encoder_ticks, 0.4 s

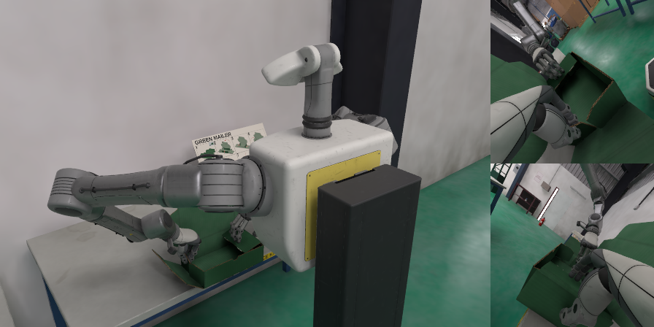R joints 69 50 -120 98 29 26 26, 509 -78 867, -3 38 -93, -6 92 38, 61, tips 12 13 134, 25 88 135, 7 91 136, -11 90 131. L joints 67 57 -110 97 -70 6 117, 527 149 858, 26 2 -96, -8 100 0, 0, tips 17 -40 134, 24 -53 135, 7 -55 135, -11 -57 130. Torso joints 834. Base. Camera -629 612 1726, 79 -48 -39, -53 -84 -3
2836,2614,684,3159,2375,2339,2342,61,12,13,134,25,88,135,7,91,136,-11,90,131,2815,2696,801,3151,1249,2113,3379,0,17,-40,134,24,-53,135,7,-55,135,-11,-57,130,834,0,0,2048

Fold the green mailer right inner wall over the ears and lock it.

2880,2590,645,3175,2368,2256,2379,49,12,21,134,25,84,135,7,88,135,-11,84,131,2810,2695,806,3146,1253,2119,3375,0,13,-71,120,20,-34,126,6,-48,131,-11,-55,130,834,0,0,2048
